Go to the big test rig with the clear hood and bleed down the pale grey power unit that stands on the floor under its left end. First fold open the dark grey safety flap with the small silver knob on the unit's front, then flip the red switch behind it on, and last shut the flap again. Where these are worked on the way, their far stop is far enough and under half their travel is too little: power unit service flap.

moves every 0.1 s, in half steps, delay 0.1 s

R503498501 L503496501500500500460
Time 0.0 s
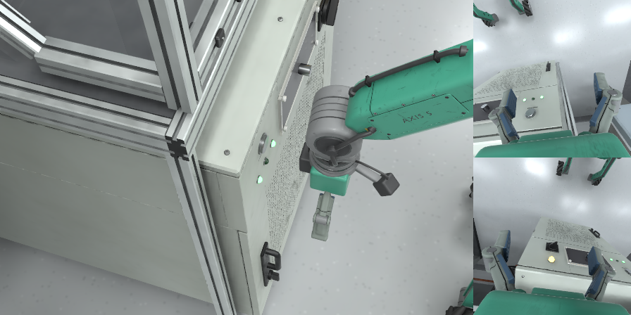C560 R569733505500600500468500405116e643636498 L517752378500600500468500405116e585647362

L502498508507488501460
L503502519518468504460
L505508531529450503500
L507510539535440502500
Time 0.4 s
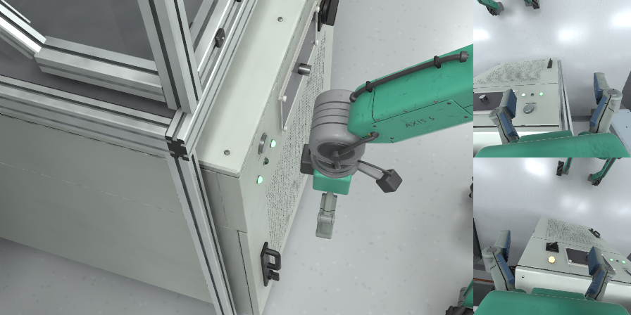C560 R569734506500600500468500405116e642636498 L517753381498599511488510401102e585646360

L506512546540432499460
L508512553545426494466
L509514559546422489500
L508516566546420485500
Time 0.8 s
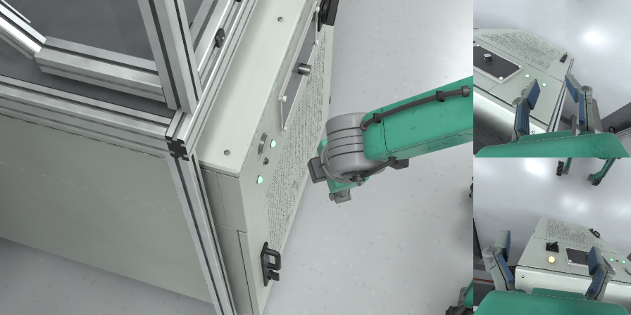C560 R569734506500600500468500405116e642636498 L518756390490594533531535411044e584646354

L509520572546416480500
L510522578546414476500
L510524583547416473500
L511526589544418472500
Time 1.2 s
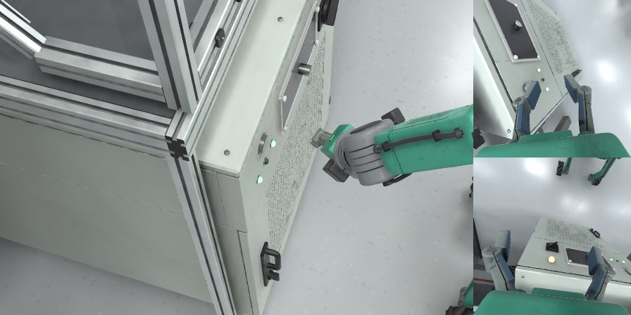C560 R569733506500600500468500405116e642636498 L520761408475581554582547467044e578653344

L514528590542418473500
L514528590540420477500e432648418
L510526587537422480500
L507524594538422487500
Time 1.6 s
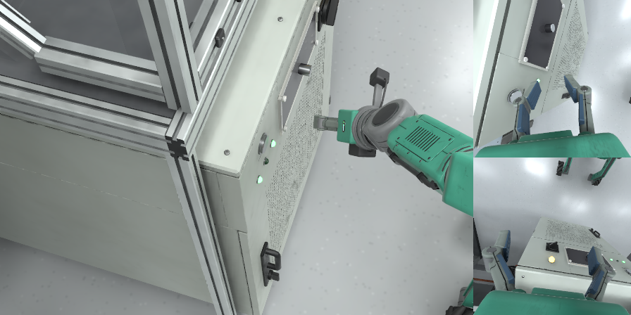C560 R569734505500600500468500405116e643636499 L522767424460573556592534522044e568671332

L508526596538424491500
L509526595538428498500
L510524592536432504500
L510524587535438506500
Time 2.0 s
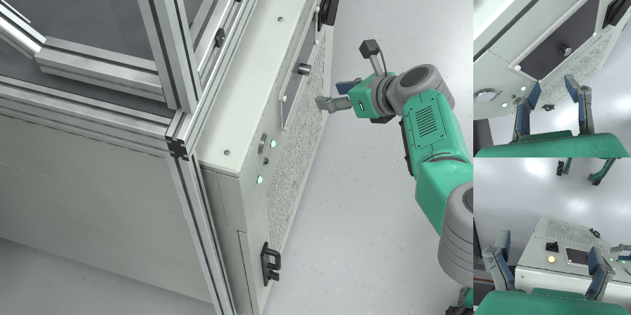C560 R569733505500600500468500405116e643636498 L523774444434561543564515576044e558705344

L511522580532446508500
L511520571527454508500
L508512553518466509500
L505504527510484506500
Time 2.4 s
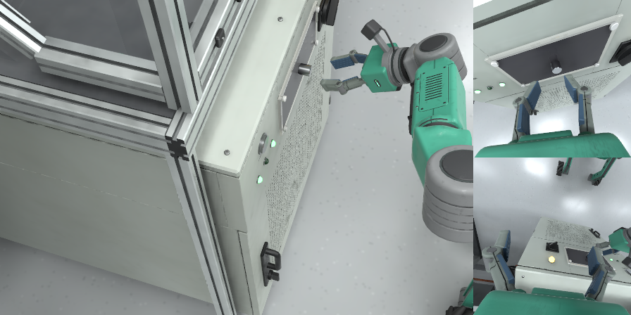C560 R569734506500600500468500405116e643636498 L525779458420552529535501594044e560719364

L504498507
L502496499501500502500
hold
hold
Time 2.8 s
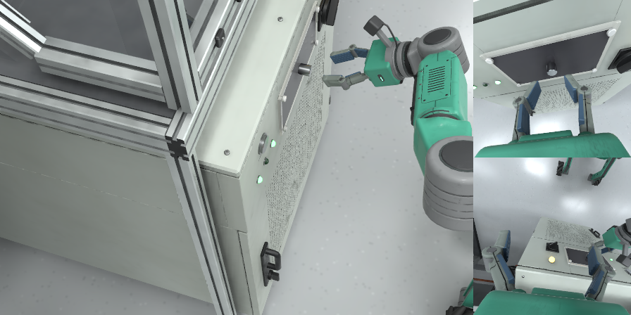C560 R569734506500600500468500405116e643636498 L525779459418550528533500594044e560720366

hold
hold
L504494498
hold
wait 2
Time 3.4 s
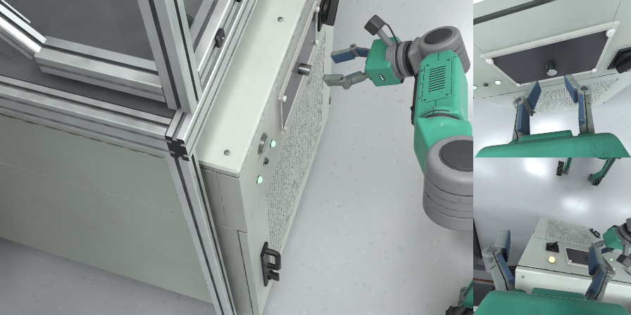C560 R569734506500600500468500405116e643636498 L525779459418550528533500594044e560720366

L476508506498500492500
L453522514496498484500
L448526516495498487500
L460526514497500495474
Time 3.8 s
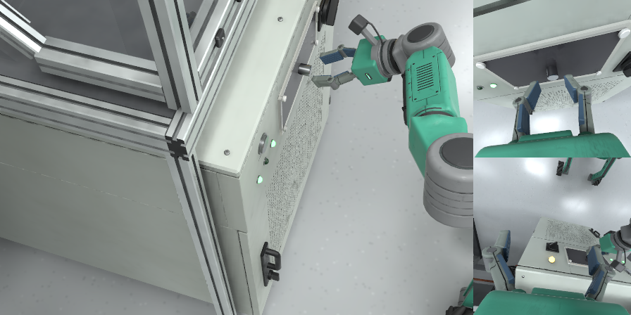C560 R569734506500600500468500405116e643636498 L519782461422556527532500595044e560720367

L475518509
L486512503
L495502503
L497500499500500500500
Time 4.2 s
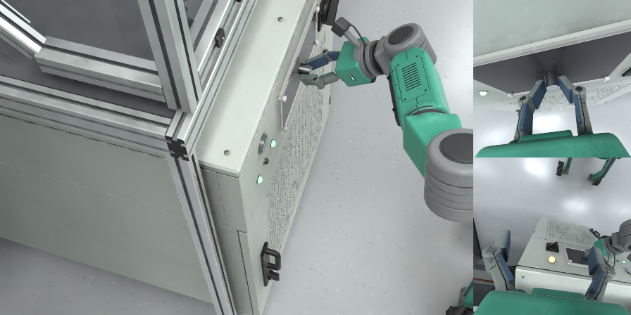C560 R569734506500600500468500405116e643636498 L514785463422557527532500595023e561723370

L499500498500500500490
hold
L503500496502500504500
L511502494504500512500
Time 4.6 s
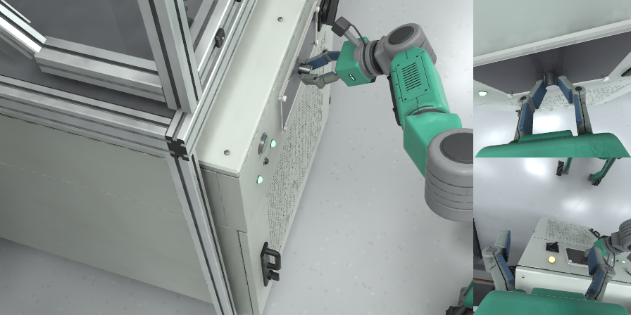C560 R569734506500600500468500405116e643636498 L514785463422557527532500595023e561723370

L519508490506500520500
L527514488510500527500
L531522486510500531500
L531528486512500535500
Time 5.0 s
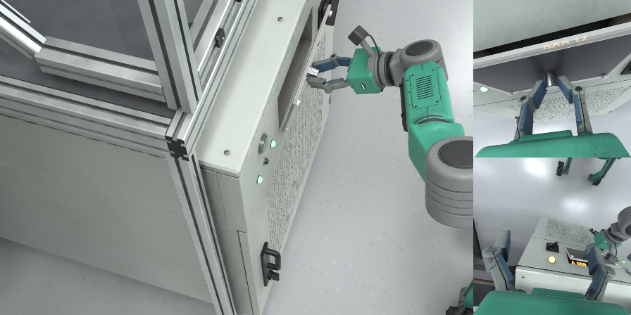C560 R569734506500600500468500405116e643636498 L519788462413538530533500595023e562729369

L529534487512498535500
L524538490512498536500
L518542491512500536500
L512544493512500536500
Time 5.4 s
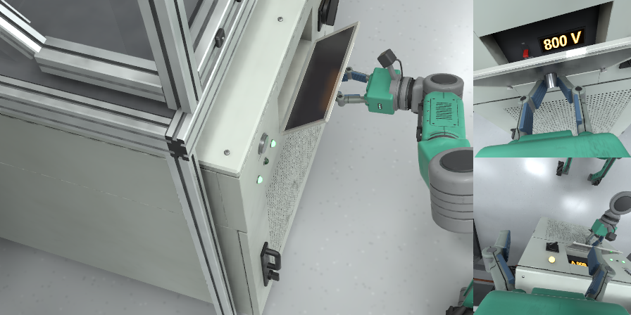C560 R569733506500600500468500405116e643636498 L524794460406514532532500595023e565737372

L504544495512500536500
L499542498512498536500
L495536498511498533500
L493528499510498527500
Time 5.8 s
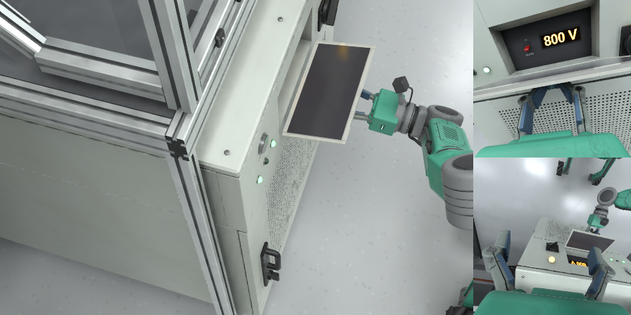C560 R569733506500600500468500405116e643636498 L526803459406487532532500595023e573751378

L494516501506500520515
L496508500504500512500
hold
L497500499501500502500
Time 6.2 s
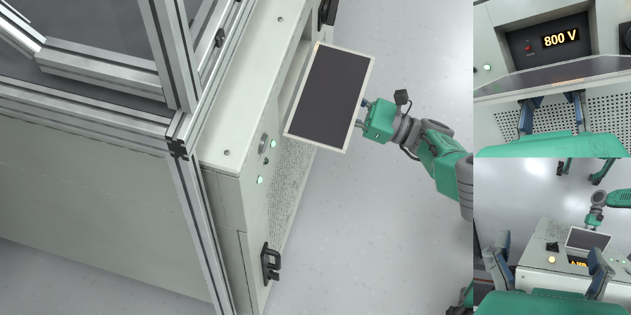C560 R569734506500600500468500405116e643636498 L525807459409474531532500595031e581759384

hold
hold
hold
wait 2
L526504489497498495500
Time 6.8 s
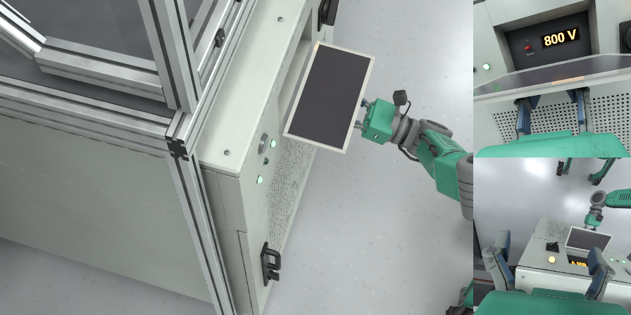C560 R569734506500600500468500405116e643636498 L524807460409473531533500595038e582760384

L552510479497498490462
L573510468496500488500
L577504461497500490500
L569486459494500485500
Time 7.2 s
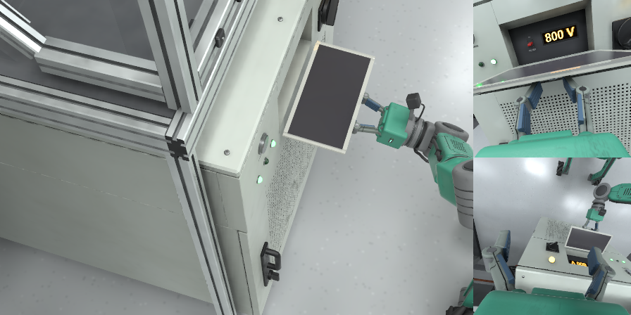C560 R569734506500600500468500405116e643636498 L535809455407480532532500595033e578759378

L552462461493500479500
L521434466492500472500
L492420472490498469500
L457426482490498469500
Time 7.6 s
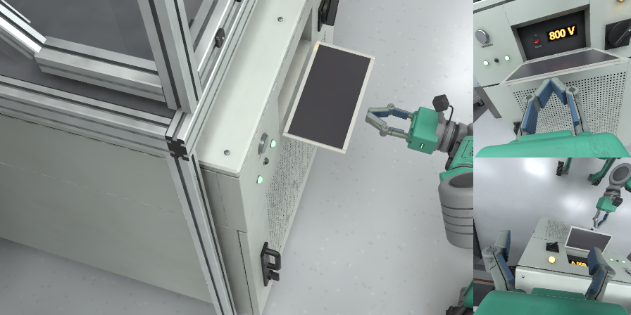C560 R569734506500600500468500405116e643636498 L544803448406495532532500595000e571752370

L429442490489500470500
L406462498490500473500
L398478504492500477500
L397492511494500480500
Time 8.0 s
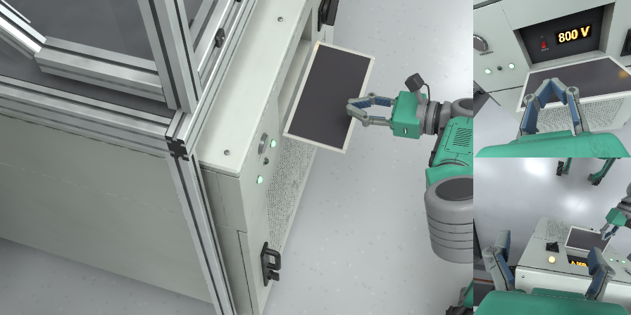C560 R569734506500600500468500405116e643636498 L531792446407518531532500595000e563736360

R502496499 L400496517496500484500
L409498521496500488500
L419498522498502492500
L437496522
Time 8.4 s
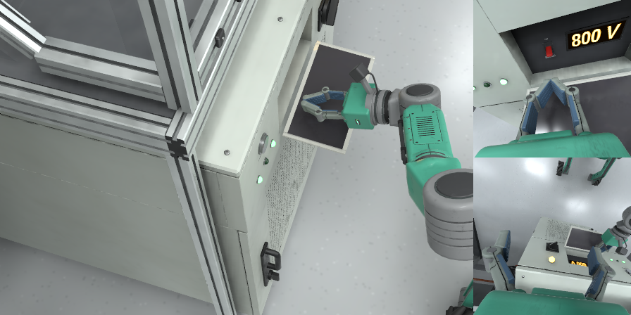C560 R569733506500600500468500405116e643636498 L508791450410530530531500595000e561731362

L454494515
L473488510
L487484505
L496480502
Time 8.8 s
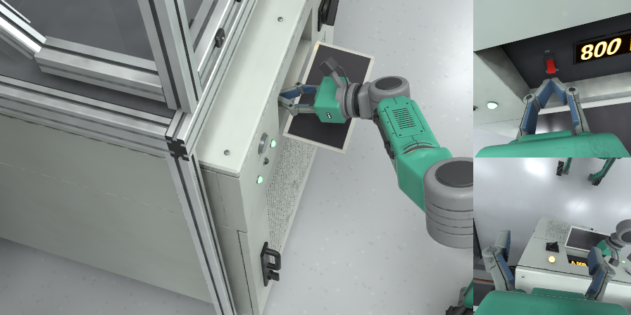C560 R569733506500600500468500405116e643636498 L499790453410531531532500595000e562730364

L500480500
L502480499
L500480500
L500486500
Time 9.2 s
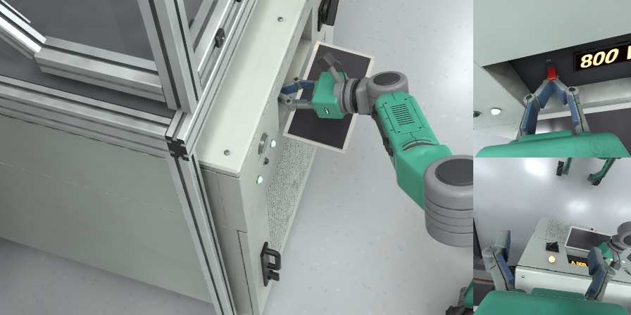C560 R569733506500600500468500405116e643636498 L499787453410531531532500595000e561728363

hold
hold
hold
L523502492
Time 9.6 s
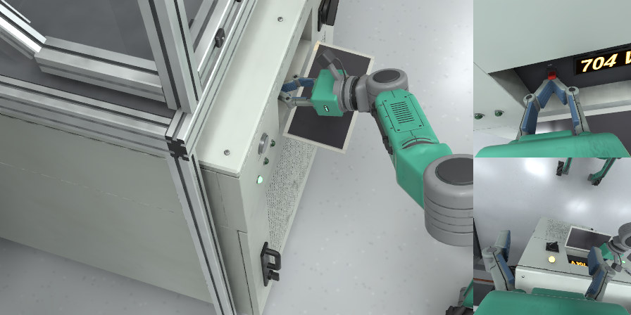C560 R569733506500600500468500405116e643636498 L498786453410531531532500595000e561728363

L547506486499500503500
L571510476
L584512471500500504500
L595512470504500507500e501516486
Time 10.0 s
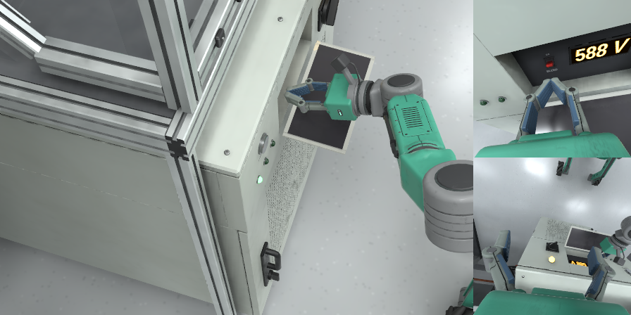C560 R569733506500600500468500405116e643636498 L506788451410531531532501595000e561728361

L599514470503498510500
L598514471504498512500
L594520473505500513500
L585532477506500515500
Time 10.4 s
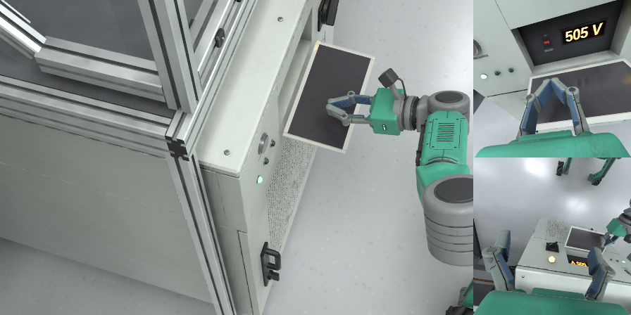C560 R569733506500600500468500405116e643636498 L526791445408525531532500595000e561732357

L575548483506500515500
L552562491505498513500
L524568499504498512500
L493560508502500508500
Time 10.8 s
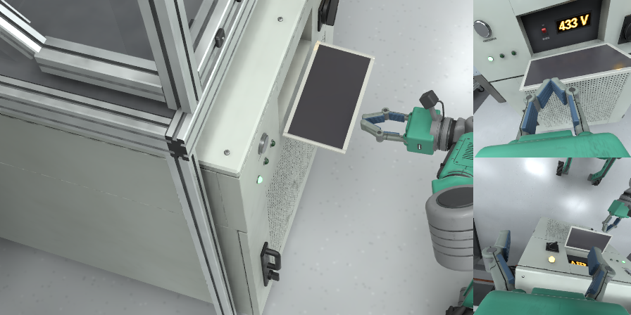C560 R569733506500600500468500405116e643636498 L541802441406514532532500595000e566746361

L470538516501500506500
L458502515
L463470515
L471440509499500498500
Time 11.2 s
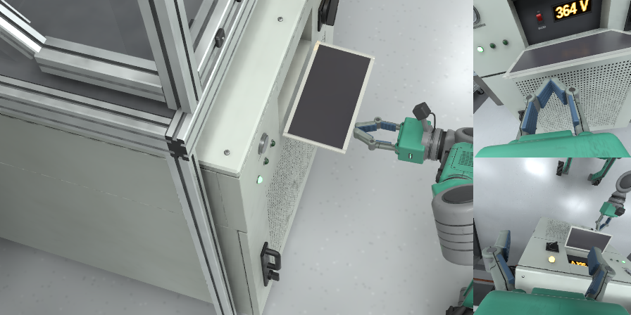C560 R569733506500600500468500405116e643636498 L536809444406510532532500595000e568749364

L480424506499500494500
L479412507498500492500
L469410510498500492500
L457416516498500492500
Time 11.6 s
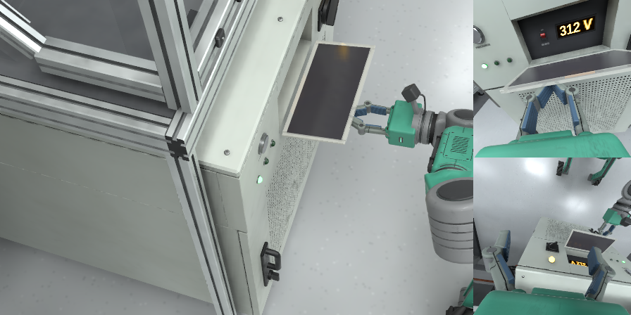C560 R569733506500600500468500405116e643636498 L530793446406514531532500595000e563736360

L444428518497500490500
L441444520497500490500
L440456518496500493500
L448472516496500493500
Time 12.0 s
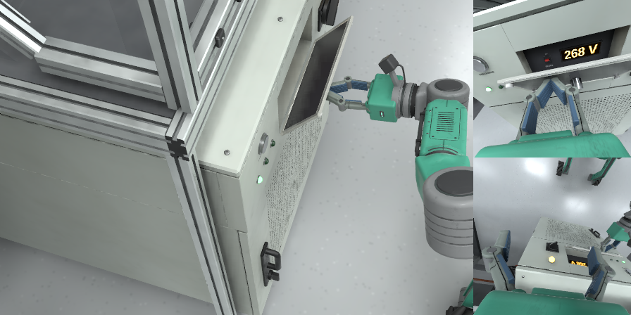C560 R569733506500600500468500405116e643636498 L519780450407521531532500595000e560726360

L456482514498500492500
L467488511499502494500
L479492507
L488496504
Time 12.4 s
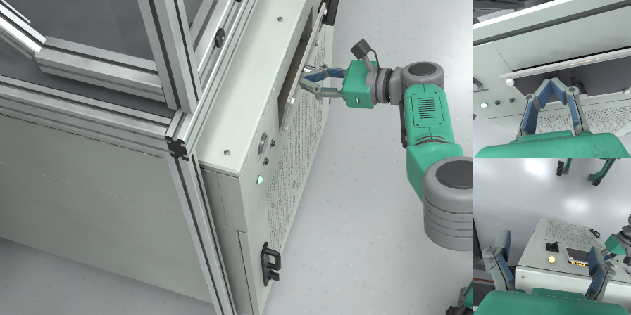C560 R569733506500600500468500405116e643636498 L510777452408526531532500595000e560724360

L493498504
L496498502
hold
L502496499
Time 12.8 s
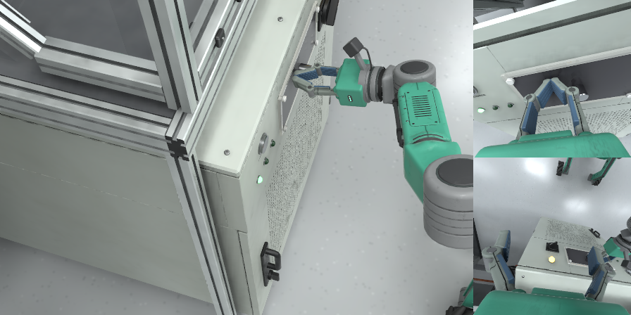C560 R569733506500600500468500405116e643636498 L508777453409526531532500595000e560724361

hold
L505496497500500500540
L521496493500500500540
L542496485500500500540
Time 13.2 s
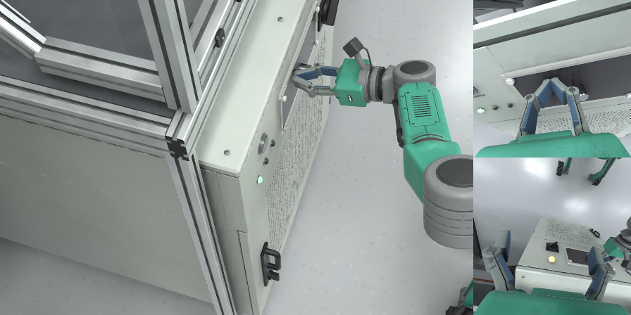C560 R569733506500600500468500405116e643636498 L508777453409526531532500595000e560724361

L567498476500498500540
L583498469500498500540e499500489
L592498469500500500540
L587496472501500502540
